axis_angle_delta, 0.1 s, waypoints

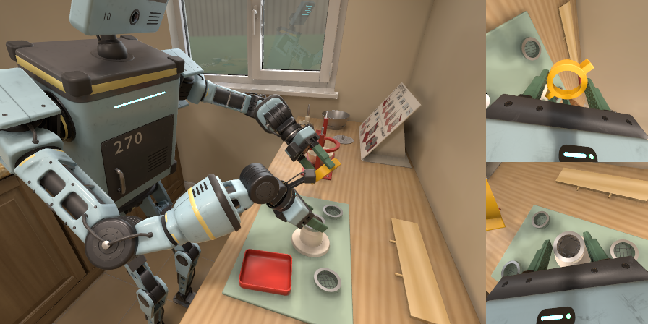R 624 65 98, 52 52 -68, 70 -71 -1, 61. L 604 192 168, 78 -25 -57, 47 -35 81, 68. Base. Camera 707 -431 537, -44 75 -49, 87 50 -3

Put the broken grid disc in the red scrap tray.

right position: 0.0 -0.1 0.0; rotation: 0.40 0.92 0.01 0.1; gripper: 4.4
left position: 0.0 0.0 0.0; rotation: 0.11 0.99 0.11 0.9; gripper: 5.9
